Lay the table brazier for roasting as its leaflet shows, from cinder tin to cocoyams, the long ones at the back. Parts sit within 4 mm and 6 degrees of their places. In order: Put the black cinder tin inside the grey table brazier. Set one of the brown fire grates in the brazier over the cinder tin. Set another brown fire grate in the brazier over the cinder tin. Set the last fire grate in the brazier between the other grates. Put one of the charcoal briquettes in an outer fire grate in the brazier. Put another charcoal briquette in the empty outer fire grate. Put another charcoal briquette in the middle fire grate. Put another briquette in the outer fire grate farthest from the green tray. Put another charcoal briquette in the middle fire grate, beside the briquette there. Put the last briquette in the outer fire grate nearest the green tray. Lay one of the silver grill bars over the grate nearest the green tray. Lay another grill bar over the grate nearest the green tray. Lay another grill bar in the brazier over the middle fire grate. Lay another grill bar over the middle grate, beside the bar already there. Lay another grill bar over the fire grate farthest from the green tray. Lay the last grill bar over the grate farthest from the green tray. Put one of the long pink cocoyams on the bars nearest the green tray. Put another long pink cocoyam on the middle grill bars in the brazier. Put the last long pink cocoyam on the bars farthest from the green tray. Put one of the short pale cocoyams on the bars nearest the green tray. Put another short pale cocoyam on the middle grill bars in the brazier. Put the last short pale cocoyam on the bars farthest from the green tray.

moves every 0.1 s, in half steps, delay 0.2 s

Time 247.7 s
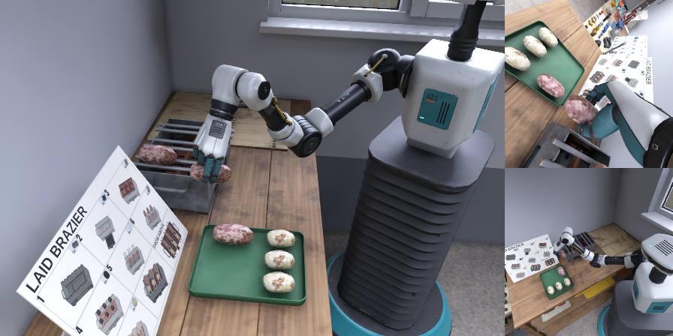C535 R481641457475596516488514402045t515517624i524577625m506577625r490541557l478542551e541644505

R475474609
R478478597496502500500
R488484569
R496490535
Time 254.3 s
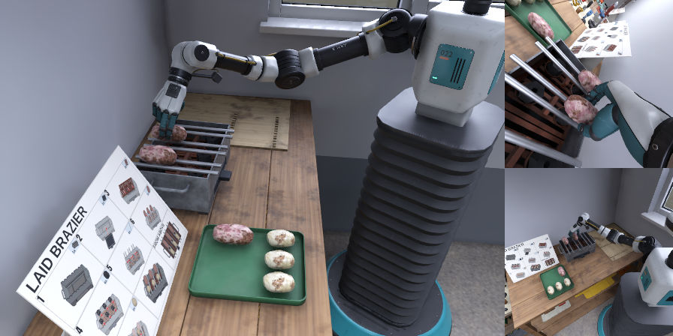C535 R447647506475597504485500401045t515517624i524577625m506577625r490543556l478542551e536612548

R504496500
R504494500
hold
hold
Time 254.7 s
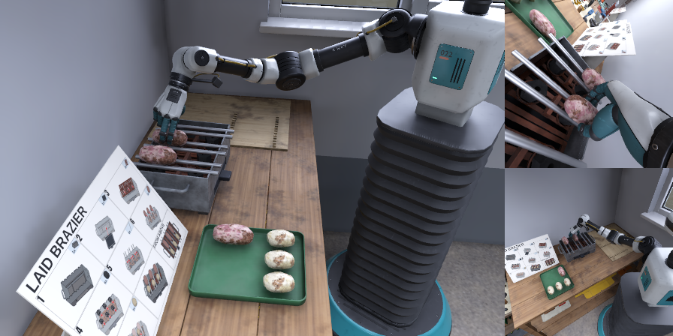C535 R447649506475597504485500401045t515517624i524577626m506577626r490543556l478542551e536613548

R504496500t500505499i500497499m500497499
Rt501500500i500499500m500499500
Rt500498500i500502500m500502500
Rt500497500i500505500m500505500
Rt500495500i500507500m500507500r500499502l500499501
Rt500495500i500505500r500497503l500499504
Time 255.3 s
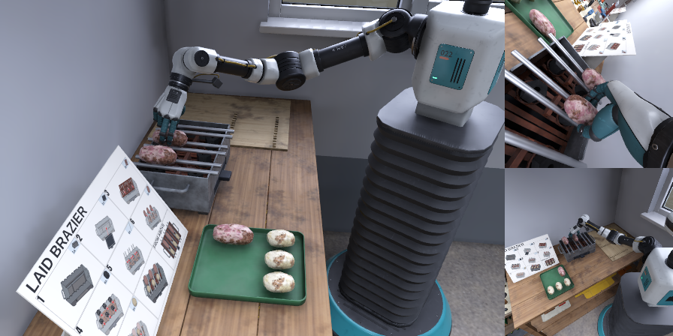C535 R447649505475597504485500401051t515514624i524580626m506579626r490543556l478542551e536613548

Rt500498501i500502500m500502500r500499505l500499503
Rm500500499r500499503l501499505
R504488502t500501500i499499500r500500502
R504474502r500500502l501499504
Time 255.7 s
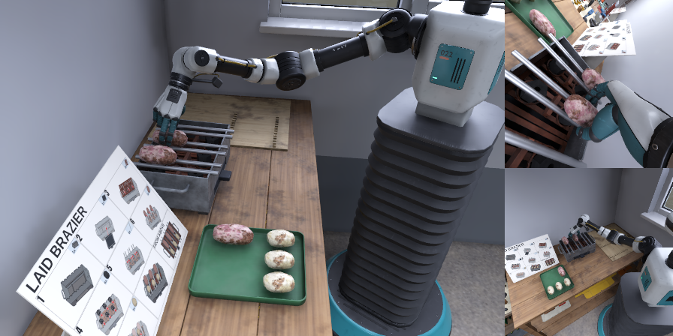C535 R447649506475597504485500401059t515510625i524584626m506584626r490541560l478540555e536613547

R504456500r500500502
R508442497r500500502
R520440480500498500500r500500502l500500501
R537446455r500500502
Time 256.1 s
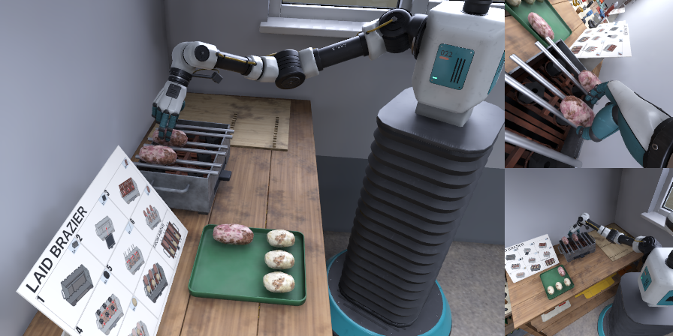C535 R447642505475597504485500401058t515511624i523583626m506584625r490541563l479539559e535611548

R555460428r500500502
R569472412500498500500
R574486404
R574494404500498500500
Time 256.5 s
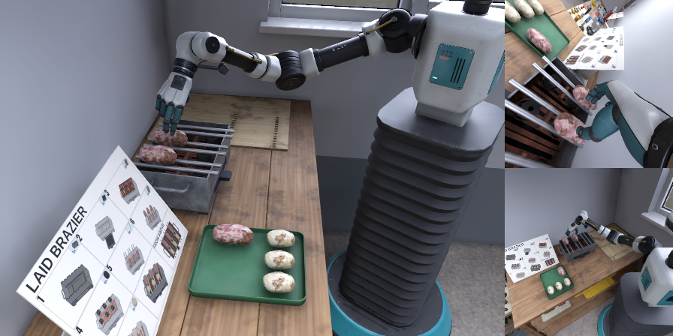C535 R455635494475597504486500401058t515511624i523583626m506584625r490541565l479539560e537614546

R573508403
R572520405
R570536408
R568548414500498500500
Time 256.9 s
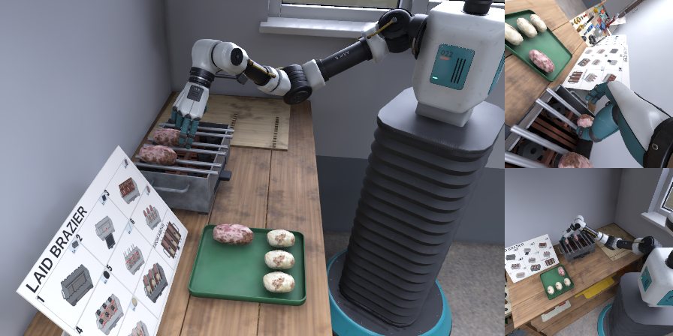C535 R469637475474597504487500401058t515511624i523583626m506584625r490541565l479539560e542623536

R567556416
R564560417
R564562419500498500500
R563566420
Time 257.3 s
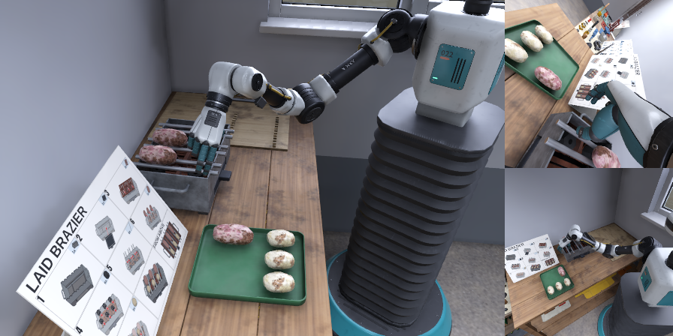C535 R481647459475597503488500401058t515511624i523583626m506584625r490541565l479539560e551633524

R561566424
R560568426499498502500
R554564436
R540556452
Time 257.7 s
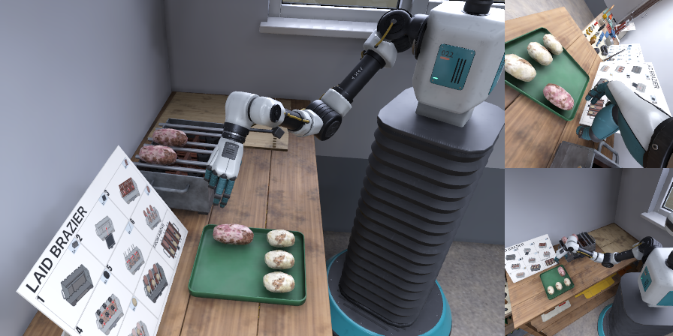C535 R493662442474597503489500401058t515511624i523583626m506584625r490541565l479539560e563639512

R525538472
R512518488
hold
hold
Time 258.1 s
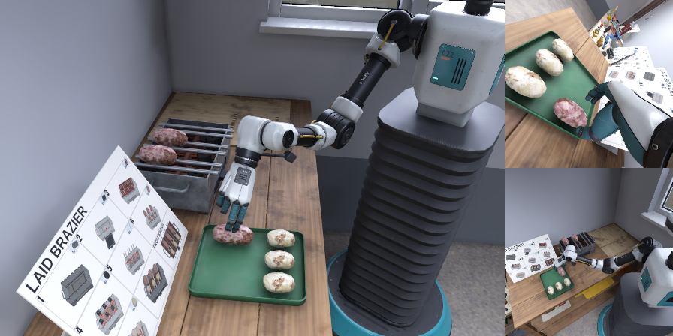C535 R497669437474597503489500401058t515511624i523583626m506584625r490541565l479539560e569642508

hold
hold
hold
R502498501
R500498500
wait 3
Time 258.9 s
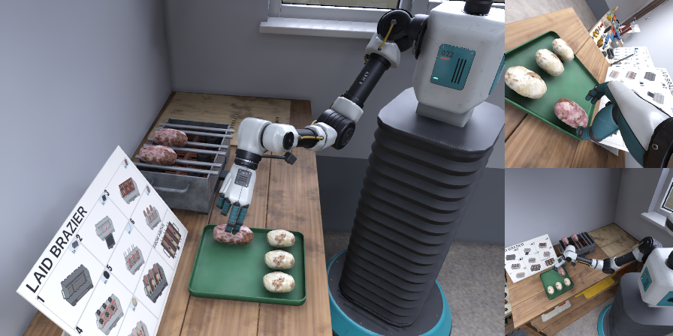C535 R497670437474597503489500401058t515511624i523583626m506584625r490541565l479539560e569642508

R504522502t500499500i500501500m500501500
R504548502500498500500
R504562502
R503548499t500499500
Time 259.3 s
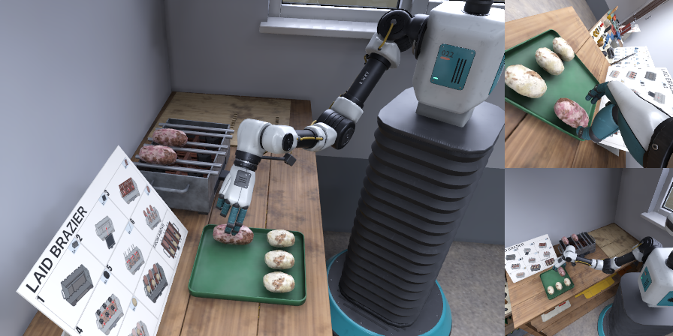C535 R497674437474597503490500401059t515510624i523584626m506584625r490541565l479539560e570642508

R504526500
hold
R502496501
hold
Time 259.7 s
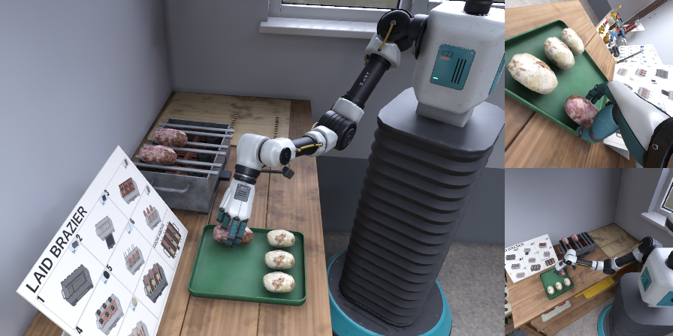C535 R497681437474597503490500400060t515510624i523584626m506584625r490541565l479539560e571643509

hold
Rt500505500i500496500m500495500
hold
Rt500505500i500496500m500495500
Rt500504500i500495500m500495500
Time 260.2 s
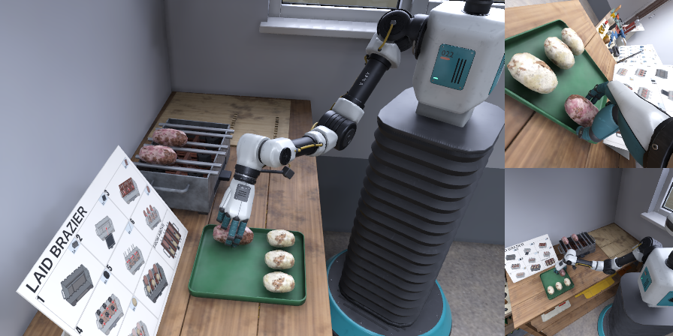C535 R497681437474597503490500400052t515514624i523581626m506580625r490541565l479539560e571643509

Rt500504500i500495500m500499500
Rt500499500i500495500m500501500
Rt500504500i500499500m500499500
Rt501509499i500497499m500496499r500500498l500500498
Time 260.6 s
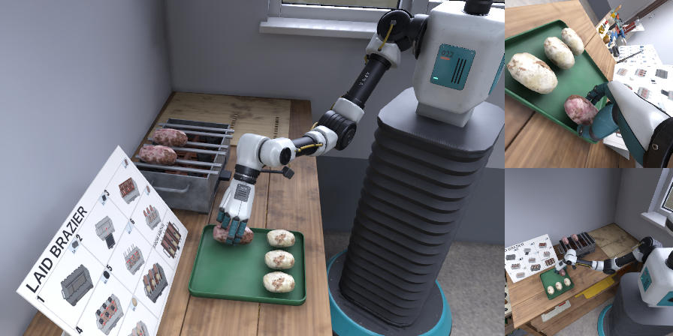C535 R497681437474597503490500400050t515513624i524577626m506579625r490541565l479539560e571643509

Rt501513498i500496499m500494499r500500497l501500497
hold
R504488500t501512498i499493499m500493499r500500497l501501497
R504476500t500511499r500500497
R501452503l500500498
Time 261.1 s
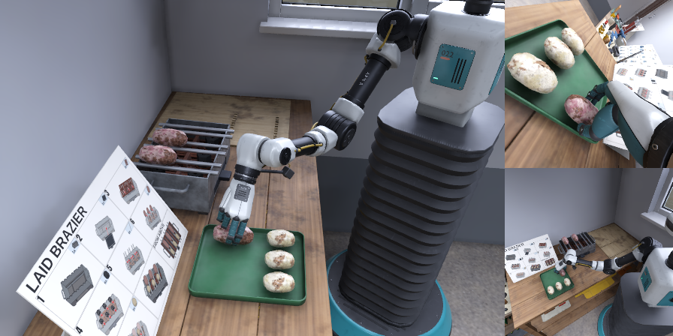C535 R497681437474597503490500400046t515517624i524578625m506578625r490541563l479539557e571643509

R496428509r500500497l500500498
R488406523
R479392539r500501497l500501498
R471388553
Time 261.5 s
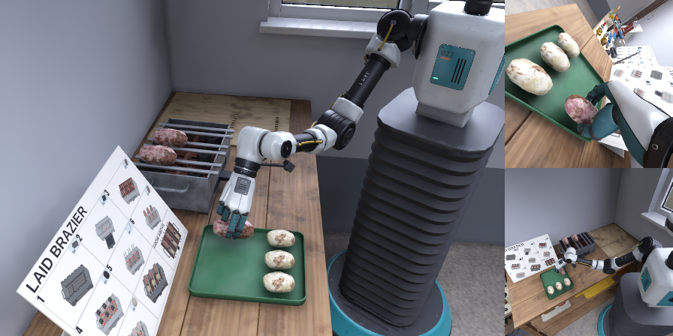C535 R497672438474597503490500400046t515516624i523577625m506577625r491541559l479540554e568642509

R467390560
R466396568r499501499l500501499
R463402575
R459412585
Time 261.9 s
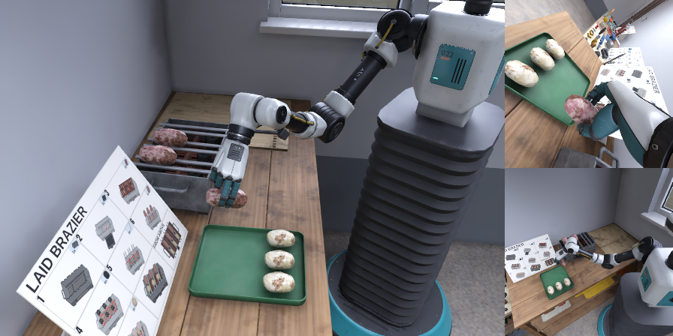C535 R491652448474597503490500400046t515516624i523577625m506577625r491542557l479541552e558637516

R456420592
R456436601500502500500
R454452606
R451466612500502500500
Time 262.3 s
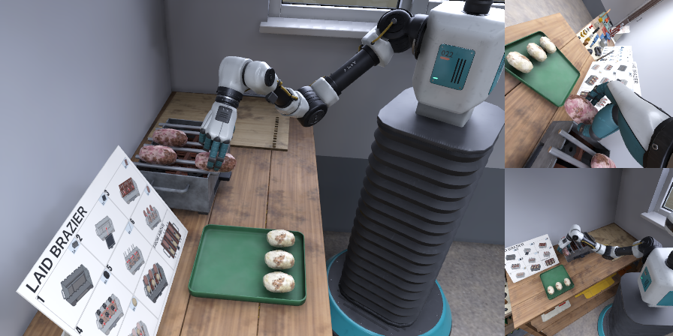C535 R482636464474597503490500400046t515516624i523577625m506577625r490542556l478542552e546629532

R451474614500502500500
R451480614500504500500
R450484616
R448488615
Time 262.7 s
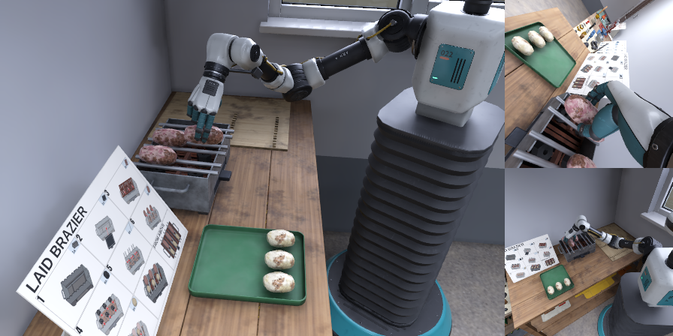C535 R472630488474597503489500401046t515516624i523577625m506577625r490542556l478542552e540617556

R446492614500502500500
R447500612
R447508612500504500500
R449524607
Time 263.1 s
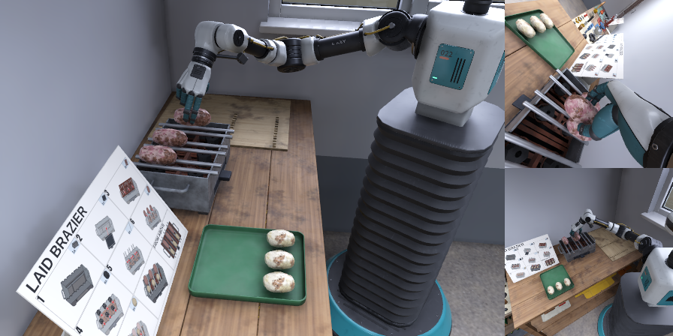C535 R461630510474597503487500401046t515516624i523577625m506577625r490542556l478542552e539602573

R454542596
R467556571
R481560544
R494548519
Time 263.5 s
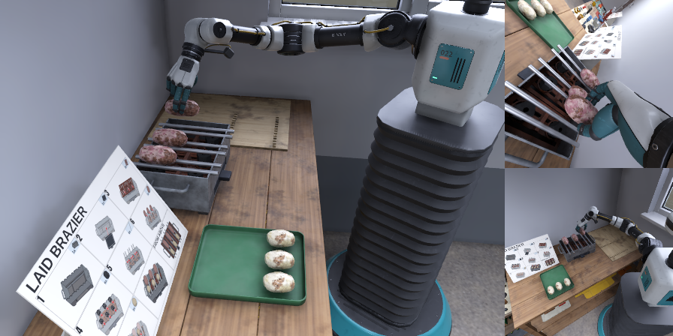C535 R452637528475597503486500401046t515516624i523577625m506577625r490542556l478542552e540598577

R502524505
hold
hold
hold
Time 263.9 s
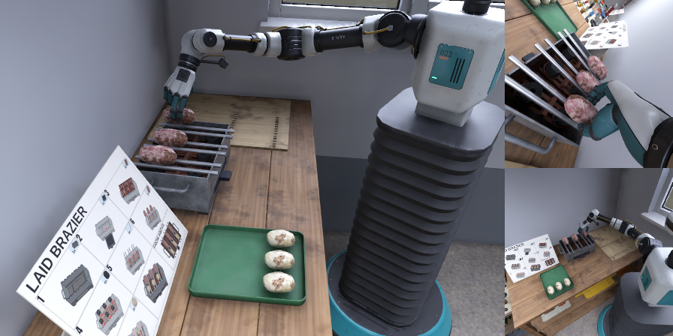C535 R450644530475597504486500401046t515516624i523577625m506577625r490542556l478542552e540601576

hold
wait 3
R507494499
hold
hold
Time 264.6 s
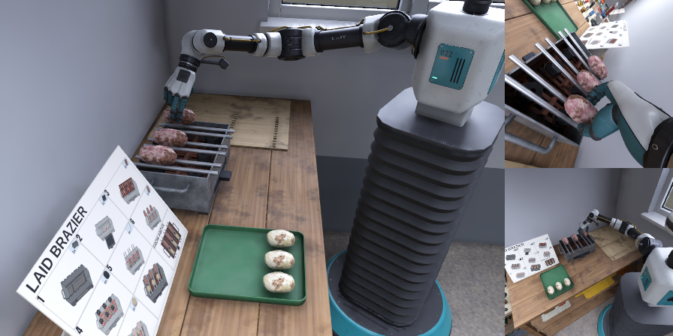C535 R450644530475597504486500401046t515516624i523577625m506577625r490542556l478542552e540601576

hold
R504502502
R504508502
R506518501
R506522501
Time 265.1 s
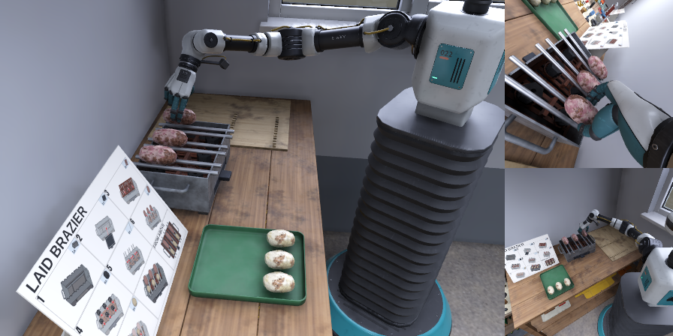C535 R450645530475597504486500401046t515516624i523577625m506577625r490542556l478542552e540601576

R506518501
R504506500
hold
hold
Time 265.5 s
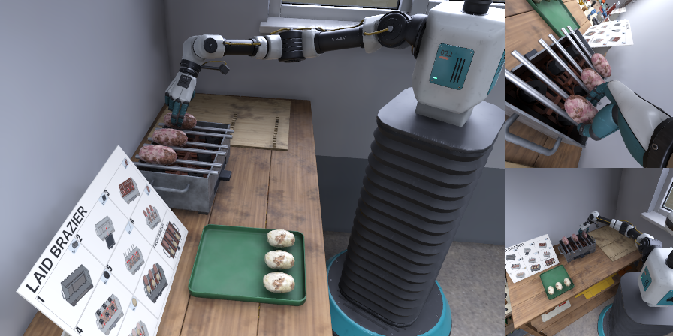C535 R451649531475597504486500401046t515516624i523577625m506577625r490542556l478542552e540603576

R504496500t500506499i500497500m500497499
Rt501500500i500500501m500499500
Rt500498500i500502500m500502500
Rt500496500i500504500m500504500
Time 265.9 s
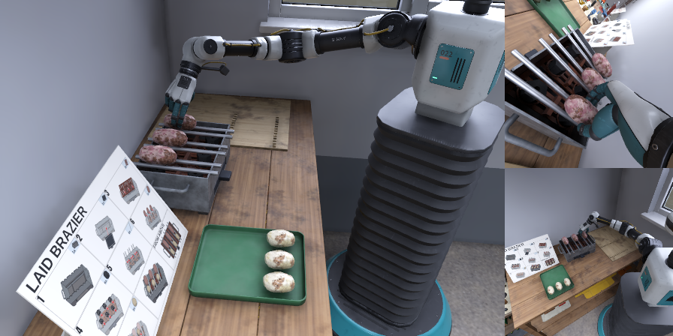C535 R451649530474597504486500401047t515516624i524577626m506577625r490542556l478542552e540603576

Rt499495500i500506499m500506500r500499502l500499501
Ri500504500r500499504l501498503
Rm500502500l500499502
Rr500499506l501499505
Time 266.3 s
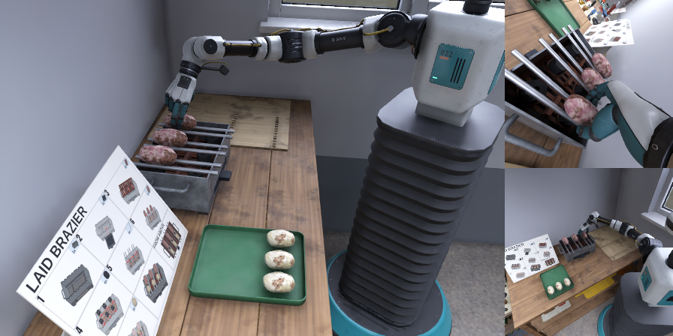C535 R451649530475597504486500401058t515511624i524583625m506583625r490541558l478540553e540603576

R504488500
R504476500r500500505l501499504
R504458500r500500502l500500502
R506444496r500500502l500500502
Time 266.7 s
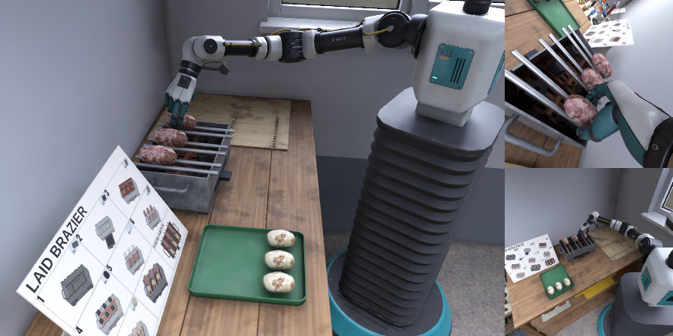C535 R451647530474597504486500401059t515510624i524583626m506583625r490540565l479539558e540602576

R516440479501500498500l500500501
R533448449500498496500
R548462419
R558472401498498495500
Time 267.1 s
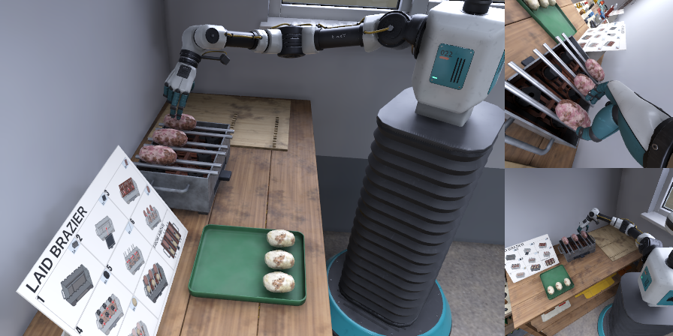C535 R453638527476597504486500401059t515510624i524583626m506583625r490540566l478539560e540599577

R561480395499498493500
R561486394499496493500
R560490391499496493500
R562498392499498493500
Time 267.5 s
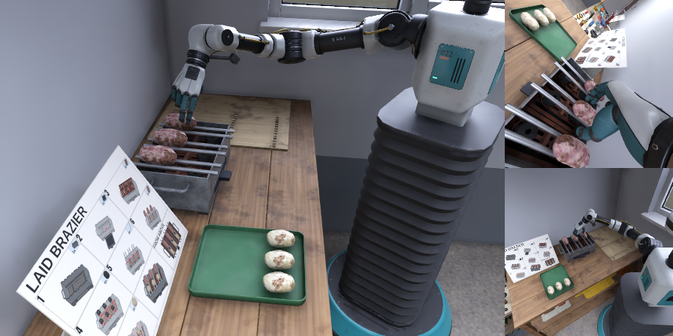C535 R463634507479598503488500401059t515510624i524583626m506583625r490540566l478539560e539606571

R561506394500498491500
R561516395500498491500
R558526397500498491500
R557536398500500491500
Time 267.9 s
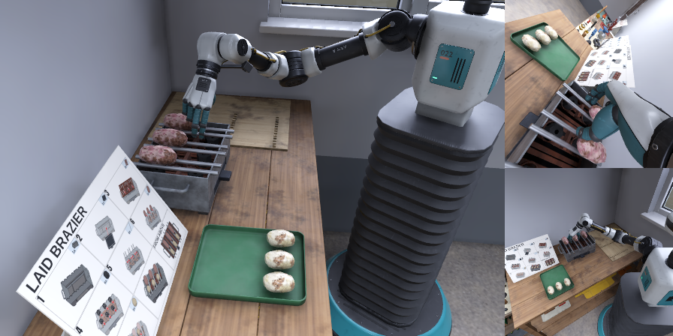C535 R475636487485599502489500401059t515510624i524583626m506583625r490540566l478539560e540619554

R558538401500500491500
R558540401499500493500
R560538402499498493500
R561538400
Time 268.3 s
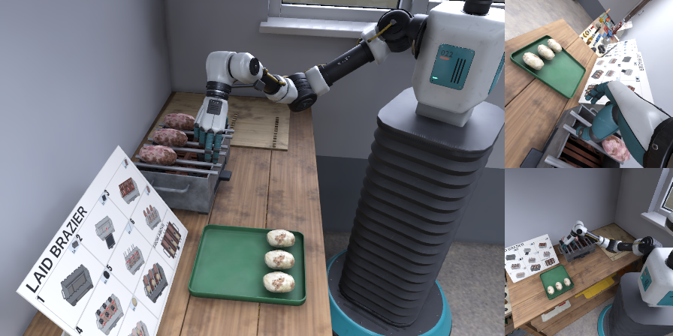C535 R487645465491600501490500401059t515510624i524583626m506583625r490540566l478539560e546629535

R561534400500500496500
R560534397500500496500
R560532397
R561532400499498497500
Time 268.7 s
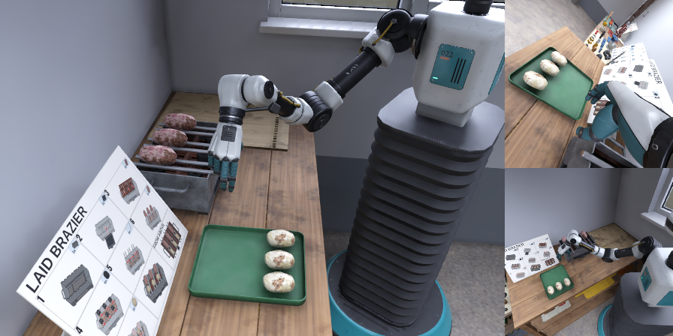C535 R496651448494600501490501401059t515510624i524583626m506583625r490540566l478539560e556635516

R561530400499498497500
R561530400499500497500
R560532397499500497500
R562534398499500497500
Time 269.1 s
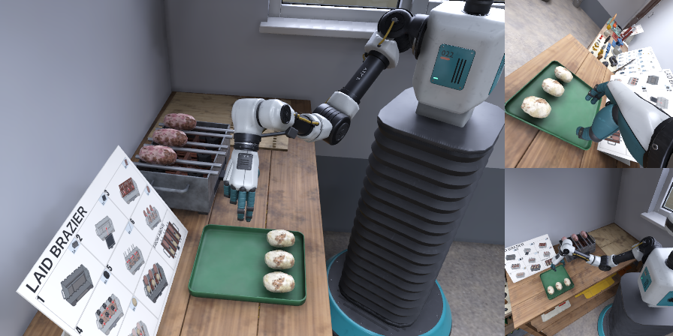C535 R509659426497600501491501400059t515510624i524583626m506583625r490540566l478539560e566635500

R559534399499498497500
R560534402499500497500
R553534412499500497500
R543530431
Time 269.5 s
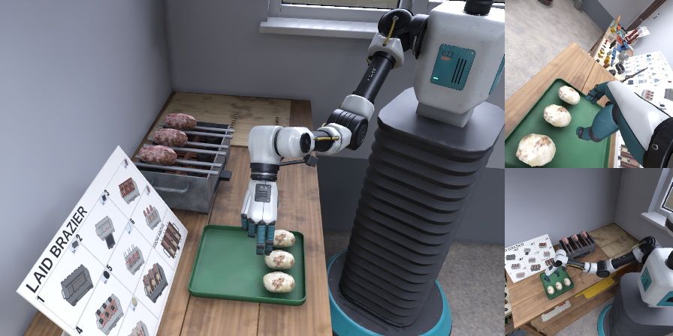C535 R518665409499600501491501400059t515510624i524583626m506583625r490540566l478539560e575630487

R527522457
R515510480
hold
hold
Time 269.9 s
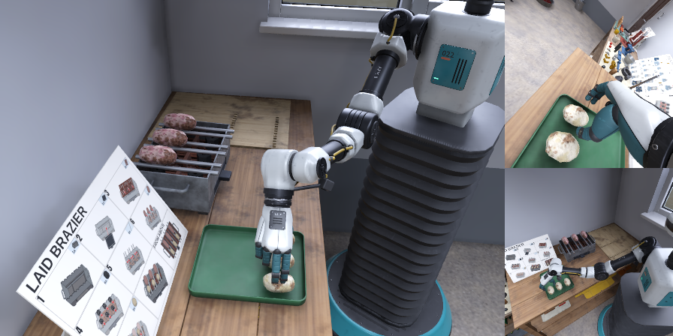C535 R524670399500600501491501400059t515510624i524583626m506583625r490540566l478539560e578626481

hold
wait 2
R502498501
hold
hold
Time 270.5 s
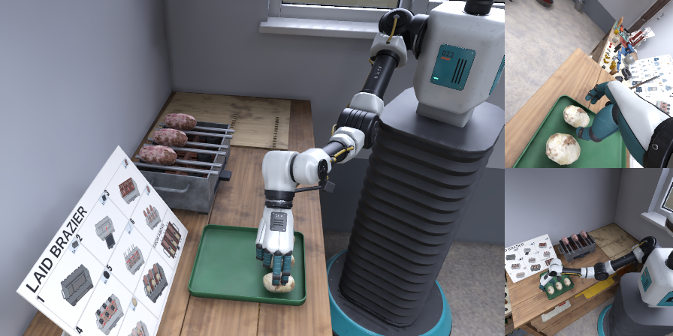C535 R524670399500600500491500400059t515510624i524583626m506583625r490540566l478539560e578626481

R501496503
hold
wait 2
R503522499500498500500t500503500i500499500m500499500r500500499
R503544499t501508500i500497500m500496500r500500498l500500498
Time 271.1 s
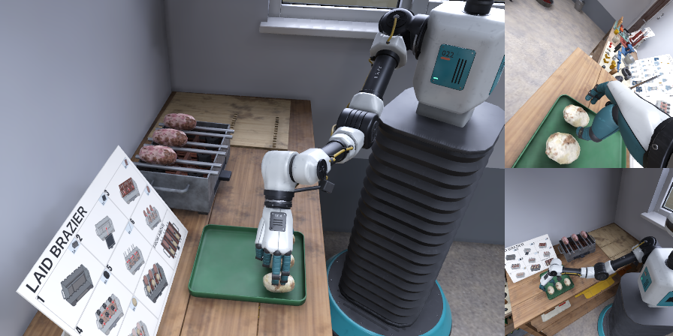C535 R524670399500600500491500400059t515510624i524583626m506583625r490540566l478539560e578626481

R504554502t500503500i500499500m500499500r500500499l501500500
R504542502t500506500i500496500m500496500r500500499l501500499
R504524502t500497500i500499500m500501500r500500501l500500501
Rt500497500l500500501
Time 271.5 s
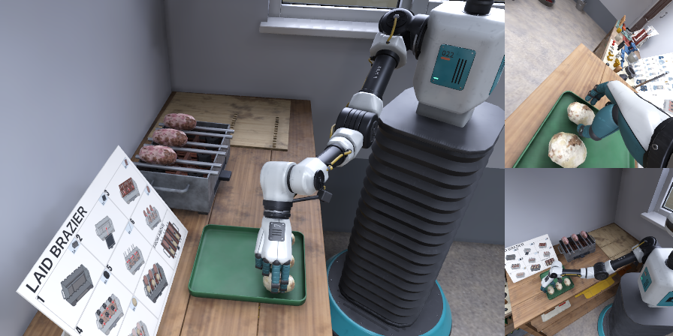C535 R524679399500600500492500400051t515515625i524581626m506581625r490540565l479539559e577626481

Ri500501500m500501500
Ri500501500
hold
Rt500505500i500495500m500495500
hold
Rt500505500i500495500m500495500
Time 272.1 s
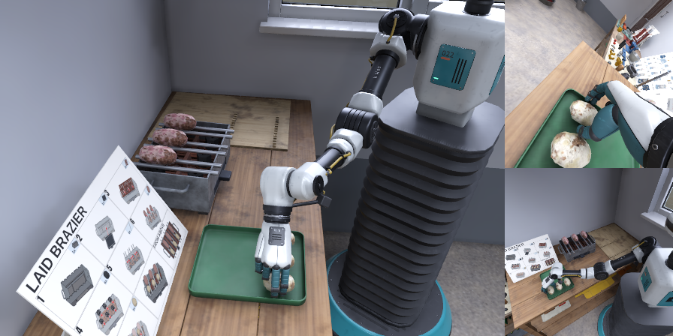C535 R524681399500600500492500400053t515512625i524581626m506581625r490540566l479539560e577626481

Rt500504500i500495500m500495500
Rt500504500i500494500m500495500
Rt500501500i500499500m500499500
Rt500506499i500498499m500499499r500500499l500500499
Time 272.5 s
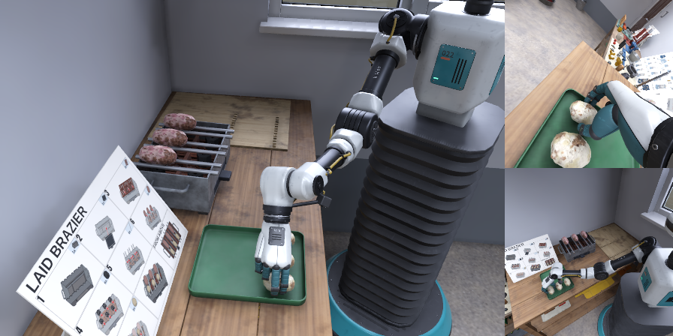C535 R524681399500600500492500400043t515517625i524575626m506575626r490540566l479539560e577626481

Rt501511498i500497499m500497499r500500497l501500497
Rt501512498i499495499m500495499
Rr500500497l501501497
R502488501t501511498i499492499m500493498r500500497l501500497
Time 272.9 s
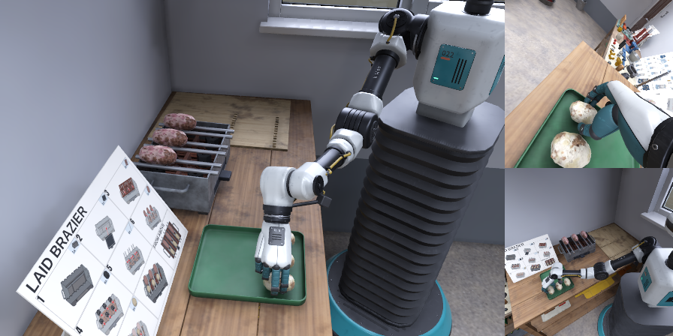C535 R524681399500600500492500400041t515519624i524574625m506575625r490540564l479539558e577626481

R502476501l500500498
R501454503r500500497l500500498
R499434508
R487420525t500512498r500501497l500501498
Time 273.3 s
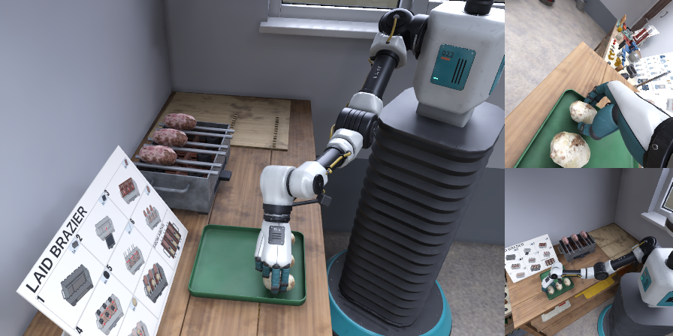C535 R524678399500600500492500400039t515519624i524573625m506573625r490540561l479539555e577626482

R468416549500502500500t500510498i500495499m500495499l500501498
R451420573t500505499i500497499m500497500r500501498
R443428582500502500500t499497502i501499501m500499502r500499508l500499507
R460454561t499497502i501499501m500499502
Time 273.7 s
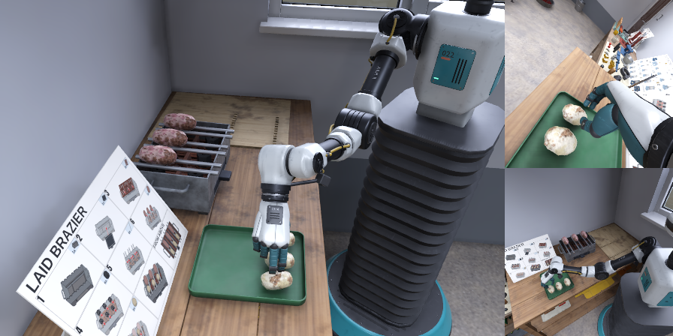C535 R520664405500600500491500400021t516531622i523566624m506567623r490541558l479540552e574628486

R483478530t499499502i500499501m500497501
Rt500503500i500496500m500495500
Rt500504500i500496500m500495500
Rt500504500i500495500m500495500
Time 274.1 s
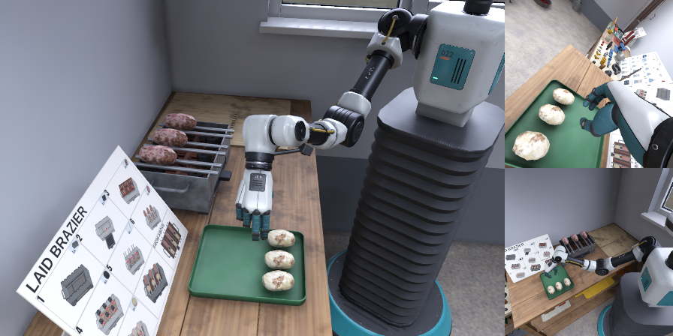C535 R513657415500600500491500400021t515529624i524565625m506564625r490540566l478539559e570629490

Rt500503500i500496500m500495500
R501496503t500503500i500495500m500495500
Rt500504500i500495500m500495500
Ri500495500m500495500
